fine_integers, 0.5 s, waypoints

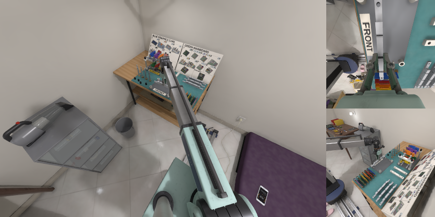R 677 638 109, 0 -1 -100, 100 1 0, 13. Base. Camera 15 210 826, 47 32 -82, 56 -83 0
67734,63776,10864,22011,22338,-32,1310,0,0,0

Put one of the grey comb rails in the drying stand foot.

66568,66604,7264,22206,22246,-14,0,0,2,0
